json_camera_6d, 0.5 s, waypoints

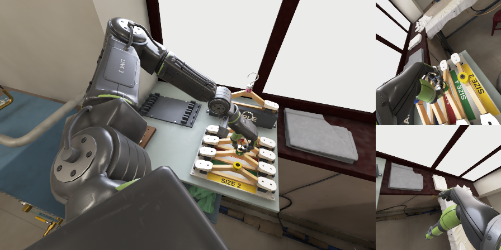R 517 45 280, 0 67 74, 81 -43 39, 96, tips 15 -12 123, 21 106 124, 4 106 125, -13 107 122, -28 104 102. L 196 83 618, 0 67 74, -98 -14 13, 15, tips 15 -32 124, 25 -63 125, 6 -61 124, -10 -41 57, -21 -41 51. Base. Head 54 48. Camera 638, 0 -67 -74
{"right": {"position": [0.517, 0.045, 0.280], "rotation": [-0.587, -0.599, 0.545, 0.810, -0.434, 0.394], "gripper": 0.096, "thumb": [0.015, -0.012, 0.123], "index": [0.021, 0.106, 0.124], "middle": [0.004, 0.106, 0.125], "ring": [-0.013, 0.107, 0.122], "little": [-0.028, 0.104, 0.102]}, "left": {"position": [0.196, 0.083, 0.618], "rotation": [-0.194, 0.729, -0.656, -0.981, -0.144, 0.131], "gripper": 0.015, "thumb": [0.015, -0.032, 0.124], "index": [0.025, -0.063, 0.125], "middle": [0.006, -0.061, 0.124], "ring": [-0.010, -0.041, 0.057], "little": [-0.021, -0.041, 0.051]}, "base": [0.000, 0.000, 0.000], "head": [0.944, 0.834]}

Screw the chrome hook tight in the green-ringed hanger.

{"right": {"position": [0.517, 0.045, 0.280], "rotation": [-0.587, -0.599, 0.545, 0.810, -0.434, 0.394], "gripper": 0.096, "thumb": [0.015, -0.012, 0.123], "index": [0.021, 0.106, 0.124], "middle": [0.004, 0.106, 0.125], "ring": [-0.013, 0.107, 0.122], "little": [-0.028, 0.104, 0.102]}, "left": {"position": [0.197, 0.084, 0.617], "rotation": [-0.692, 0.537, -0.483, -0.722, -0.513, 0.464], "gripper": 0.001, "thumb": [0.018, -0.055, 0.115], "index": [0.022, -0.049, 0.120], "middle": [0.006, -0.053, 0.120], "ring": [-0.010, -0.043, 0.055], "little": [-0.021, -0.042, 0.051]}, "base": [0.000, 0.000, 0.000], "head": [0.943, 0.833]}
